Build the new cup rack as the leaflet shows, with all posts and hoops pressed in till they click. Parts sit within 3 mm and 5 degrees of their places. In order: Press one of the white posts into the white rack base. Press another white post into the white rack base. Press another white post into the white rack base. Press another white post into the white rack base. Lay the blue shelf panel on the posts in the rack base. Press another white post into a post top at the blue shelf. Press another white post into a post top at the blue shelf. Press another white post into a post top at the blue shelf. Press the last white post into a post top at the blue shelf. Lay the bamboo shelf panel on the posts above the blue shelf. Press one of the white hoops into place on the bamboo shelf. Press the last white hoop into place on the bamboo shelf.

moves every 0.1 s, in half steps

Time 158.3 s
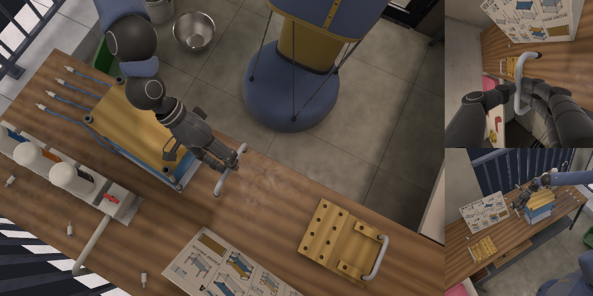C573 R500690299561570462441572537005t500485675i515512678m485512677e426608441

R413450542e466512565
R411452542e465520561
R409456541502500499500e475510560
R416466538
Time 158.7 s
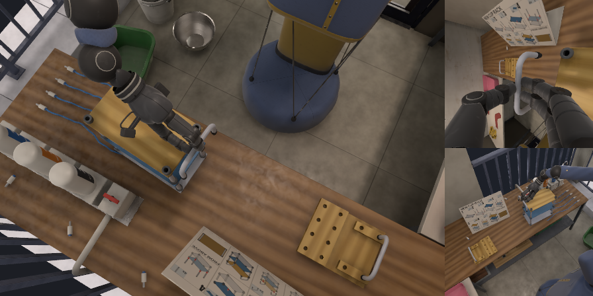C573 R480681308560570461442572538005t500485675i515512678m485512677e420610456

R429478534503502501500e483512540
R457498522e484520521
R478512510501500504500e489518504
R494510502e496510495
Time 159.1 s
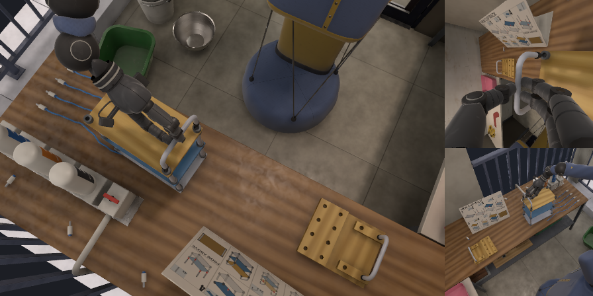C573 R471681312559571461441571539005t500485675i515512678m485512677e417612462

Re498504494
hold
hold
R501502502501502504500
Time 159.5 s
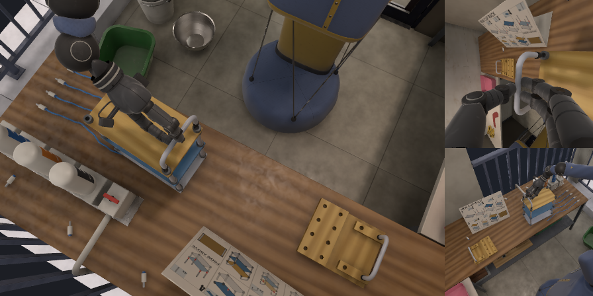C573 R471682312559571461441570539005t500485675i515512678m485512677e417612462

R501506502
R504508501501502502500
R504510501
R504510501
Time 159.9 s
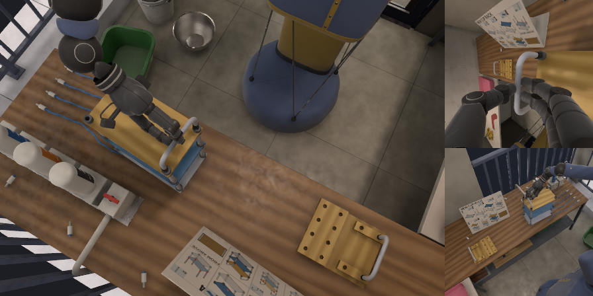C573 R471684312557572461440569540005t500485675i515512678m485512677e417612462

R503510501
R503506501
hold
hold
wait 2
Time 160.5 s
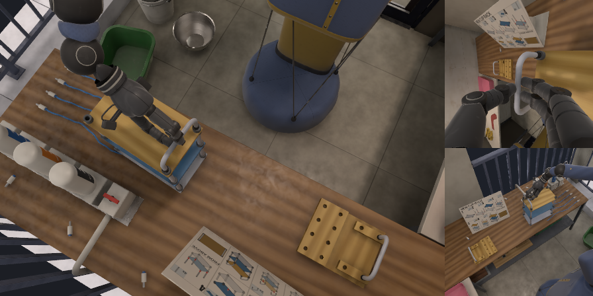C573 R471686312557572461440569540005t500485675i515512678m485512677e416613462

R503504501
R503512501
R503518501
R503518503
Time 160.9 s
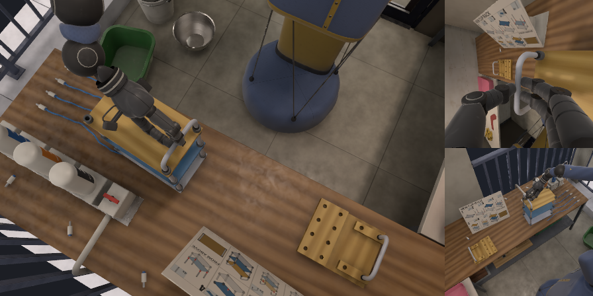C573 R471687312557572461440569540005t500484675i515511678m485512677e416614462

R503522501
R502524499
R504524501
hold
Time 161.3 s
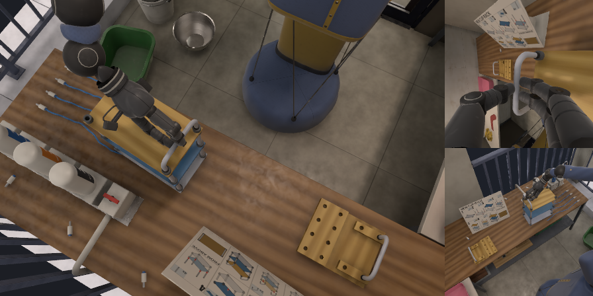C573 R471688312558571460440570539005t500482676i515509677m485509676e415615462

hold
hold
R504506501t500517493i500489495m500489495
R504494501t500499500i500499500m500499500
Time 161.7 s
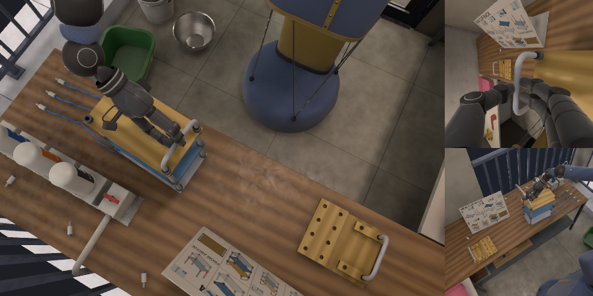C573 R471688312558572461441570540006t500482676i515510677m485510677e415615462

R505492502t500498500i500501500m500501500
R505492502t500497500i500502500m500502500
Rt500497500i500503499m500503499
R503490503t500492500i500512499m500511499
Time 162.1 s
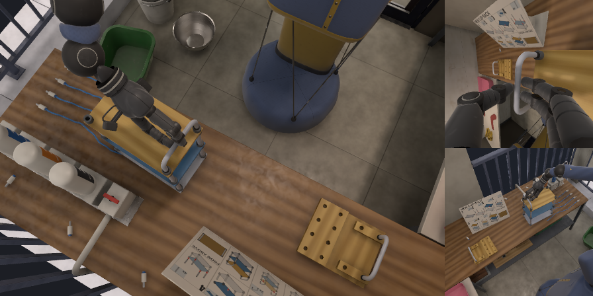C573 R471687312557572461440569540014t500478676i515514677m485514677e416614462

R493482509t500486501i500522500m500521500
R482470515t500489501i500518501m500518501
R475452520497500497500t500495500i500510500m500510501
R474436522496500495500t500499500i500502500
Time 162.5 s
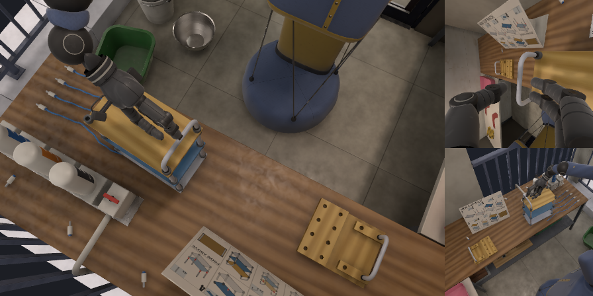C573 R467680316558571460441571539044t500466676i515533678m485532678e415613466

R483426517e504484524
R499422504499498498500e515472507
R528438490e516476486
R554460479
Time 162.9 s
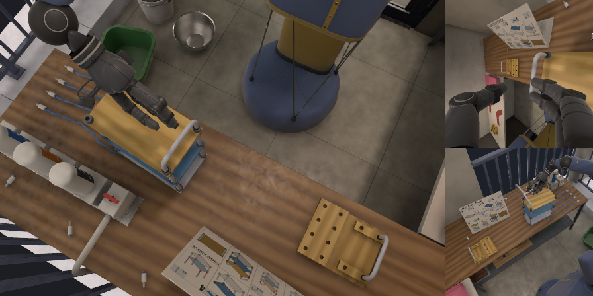C573 R468665315560570460442572538044t500466676i515533678m485532678e418608468

R578482468
R594498460500498500500
R603510457
R605514456
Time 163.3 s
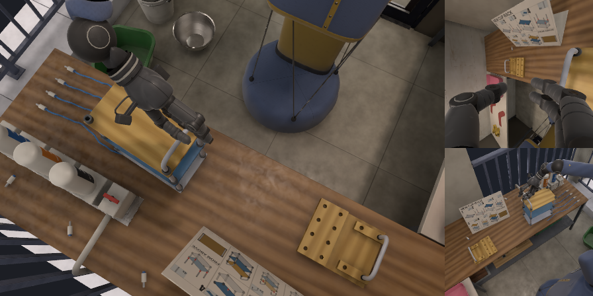C573 R488666306560570461441571538044t500466676i515532678m485532678e421607457

R604518459e520502438
R602520459498498501500e523500434
R600522458e525504432
R602522457e526508429
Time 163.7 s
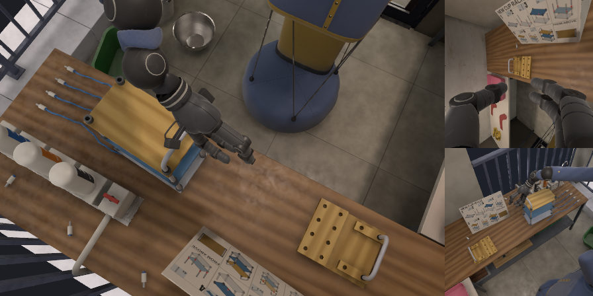C573 R509671296560570462440571538044t500466676i515532678m485532678e427606443

R600522458499500498500e528510430
R600520458499498498500e532508429
R600522460e536510428
R600524458e538510427
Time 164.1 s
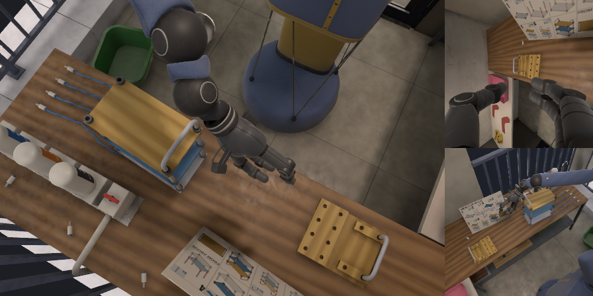C573 R531676287561570463440571537044t500466676i515532678m485532678e435606427

R598528459e540514426
R598532459e543516425
R596540459498498501500e545522424
R591546459e545528424
